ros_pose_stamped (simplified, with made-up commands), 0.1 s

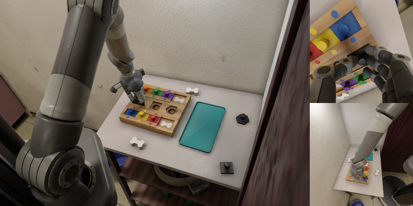R 370 457 74, 12 10 -99, -17 98 8, 17, tips 0 -20 175, 30 16 176, 0 21 178, -30 16 177. Base. Camera 234 -392 914, 16 67 -72, 93 -36 -12
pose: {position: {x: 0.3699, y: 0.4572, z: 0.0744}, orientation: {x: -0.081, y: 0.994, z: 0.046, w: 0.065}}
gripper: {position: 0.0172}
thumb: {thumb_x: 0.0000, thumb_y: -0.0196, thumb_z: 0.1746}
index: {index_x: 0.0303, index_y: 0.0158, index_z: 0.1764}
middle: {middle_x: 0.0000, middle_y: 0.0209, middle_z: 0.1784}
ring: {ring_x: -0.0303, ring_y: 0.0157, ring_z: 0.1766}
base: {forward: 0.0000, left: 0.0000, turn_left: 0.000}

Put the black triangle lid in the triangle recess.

pose: {position: {x: 0.3708, y: 0.4572, z: 0.0696}, orientation: {x: -0.080, y: 0.993, z: 0.050, w: 0.066}}
gripper: {position: 0.0022}
thumb: {thumb_x: 0.0000, thumb_y: -0.0150, thumb_z: 0.1731}
index: {index_x: 0.0303, index_y: 0.0160, index_z: 0.1763}
middle: {middle_x: 0.0000, middle_y: 0.0131, middle_z: 0.1761}
ring: {ring_x: -0.0303, ring_y: 0.0155, ring_z: 0.1766}
